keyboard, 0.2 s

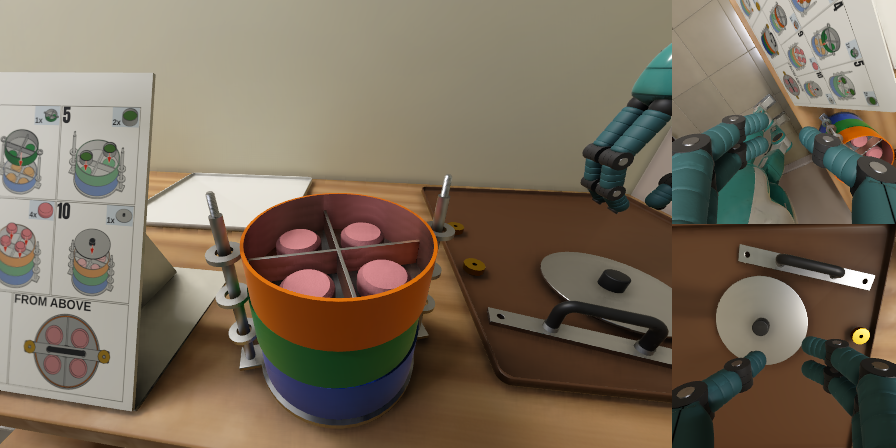R 321 118 266, 1 100 -1, -100 1 8, 30, tips 0 -24 145, 12 23 146, -12 23 147. L -258 -74 140, 0 100 0, 64 0 77, 25, tips 0 22 146, 12 -21 147, -12 -21 146. Base. Head -1 30. Camera 261, 0 50 87, 100 0 0

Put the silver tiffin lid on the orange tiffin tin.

R> d3 f4
